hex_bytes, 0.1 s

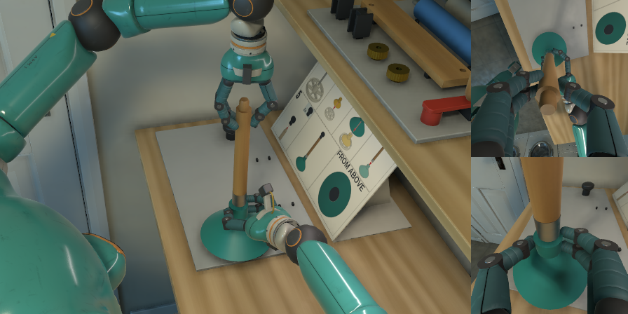R 39 845 871, -46 41 79, 87 0 50, 31, tips 0 -26 144, 12 23 146, -12 22 146. L 37 626 876, 0 100 1, 100 0 -3, 17, tips 0 18 144, 12 -16 145, -12 -16 146. Base. Camera 944, 2 63 77, 100 -3 0

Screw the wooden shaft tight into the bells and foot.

800800800800800800DF48008008008008008008008008007FA80A7F3800800800FAE8008C087380076684D80076784D800800800
